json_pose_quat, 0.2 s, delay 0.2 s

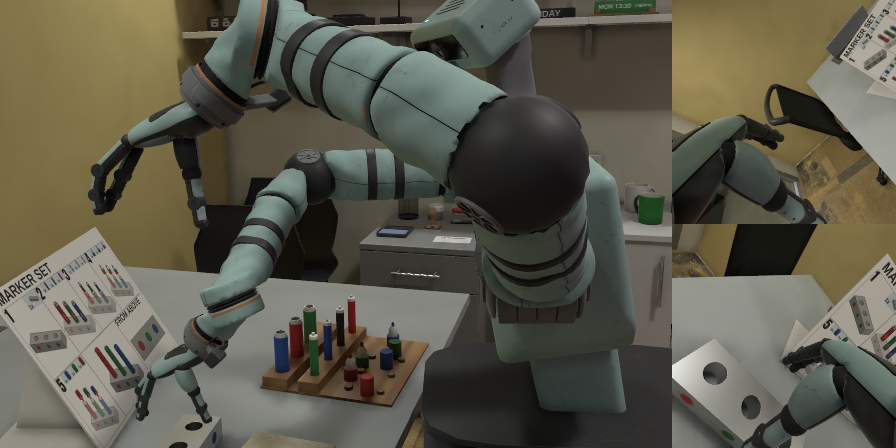R 554 74 93, 0 0 -100, 100 -5 0, 81, tips 13 -10 103, 20 89 104, 5 89 105. L 447 330 457, 15 11 -98, -99 3 -15, 81, tips 13 10 103, 18 -89 104, 3 -90 105. Base. Camera 156 996 610, 16 -96 -24, -99 -15 -3
{"right": {"position": [0.554, 0.074, 0.093], "rotation": [0.001, 0.724, 0.690, -0.001], "gripper": 0.081, "thumb": [0.013, -0.010, 0.103], "index": [0.020, 0.089, 0.104], "middle": [0.005, 0.089, 0.105]}, "left": {"position": [0.447, 0.330, 0.457], "rotation": [0.090, -0.697, 0.711, -0.014], "gripper": 0.081, "thumb": [0.013, 0.010, 0.103], "index": [0.018, -0.089, 0.104], "middle": [0.003, -0.090, 0.105]}, "base": [0.000, 0.000, 0.000]}

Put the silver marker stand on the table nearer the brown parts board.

{"right": {"position": [0.552, 0.072, 0.055], "rotation": [0.000, 0.724, 0.690, -0.001]}, "left": {"position": [0.447, 0.328, 0.457]}}
